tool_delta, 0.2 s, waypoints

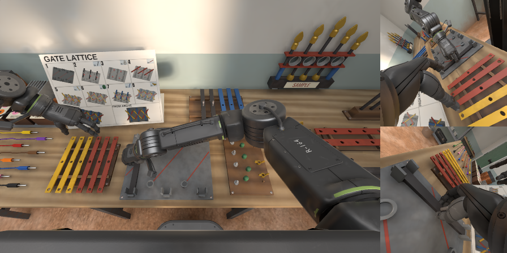R -199 575 239, 0 98 18, -100 0 -1, 15, tips 13 26 105, 20 54 105, 5 54 105, -9 36 47, -18 35 43. L -359 450 288, 0 100 0, -100 0 0, 81, tips 13 11 103, 20 -89 104, 5 -90 105, -8 -33 56, -18 -33 50. Base. Head 0 55. Camera 597, 0 82 57, 100 0 0

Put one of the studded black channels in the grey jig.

R500500499500500500486t501511497i499495498m500494498r500500500l500500500 L500500500t500500500i500500500r500500501l500500500
